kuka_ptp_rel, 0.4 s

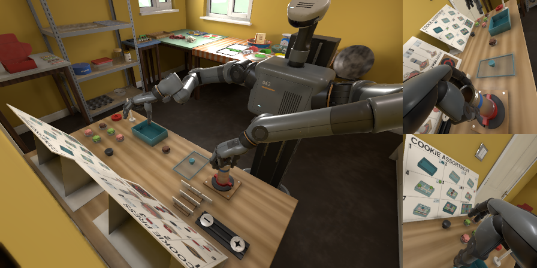R joints -2 70 0 128 19 -84 83, 537 -447 168, 31 -14 -94, 63 -71 31, 86, tips 16 -5 124, 28 97 125, 6 98 125, -13 40 67. L joints 110 59 -107 115 -93 31 -146, 455 -24 114, 0 0 -100, -65 76 0, 36, tips 16 -21 123, 26 -73 124, 6 -73 124, -13 -42 57. Torso joints 572. Base. Camera 893 229 647, -60 -51 -62, -66 75 2

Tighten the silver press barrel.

R: GRIP(85.9)
L: PTP_REL {A1 0.29, A2 0.11, A3 -0.09, A4 0.27, A5 -0.75, A6 0.22, A7 1.37}
L: GRIP(40.2)
L: SET_thumb({thumb_x -1.2, thumb_y 21.0, thumb_z 4.4})
L: SET_index({index_x 0.9, index_y -13.0, index_z 2.4})
L: SET_middle({middle_x 0.0, middle_y -11.6, middle_z 3.5})
L: SET_ring({ring_x 0.0, ring_y 1.7, ring_z 0.8})
